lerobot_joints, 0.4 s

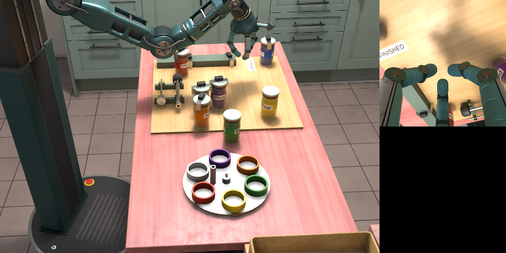R joints -19 51 78 21 -93 154, 610 227 134, 2 1 -100, -60 -80 -2, 19, tips 0 -19 150, 15 9 150, -15 8 150. Torso joints 635. Base. Camera 757 -1255 962, -18 77 -61, 98 22 -2
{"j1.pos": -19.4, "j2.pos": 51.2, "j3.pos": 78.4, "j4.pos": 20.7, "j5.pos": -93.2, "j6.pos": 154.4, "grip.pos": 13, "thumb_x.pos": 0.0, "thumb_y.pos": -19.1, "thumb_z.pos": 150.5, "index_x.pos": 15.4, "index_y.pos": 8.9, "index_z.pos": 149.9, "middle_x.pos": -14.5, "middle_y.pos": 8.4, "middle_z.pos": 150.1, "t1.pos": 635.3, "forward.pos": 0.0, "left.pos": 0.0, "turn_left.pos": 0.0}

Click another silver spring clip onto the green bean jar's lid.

{"j1.pos": -31.3, "j2.pos": 51.1, "j3.pos": 73.7, "j4.pos": 16.7, "j5.pos": -87.8, "j6.pos": 158.2, "grip.pos": 19, "thumb_x.pos": 0.0, "thumb_y.pos": -22.7, "thumb_z.pos": 152.7, "index_x.pos": 19.4, "index_y.pos": 11.6, "index_z.pos": 152.4, "middle_x.pos": -19.7, "middle_y.pos": 11.2, "middle_z.pos": 152.6, "t1.pos": 635.3, "forward.pos": -0.1, "left.pos": 0.0, "turn_left.pos": 0.0}
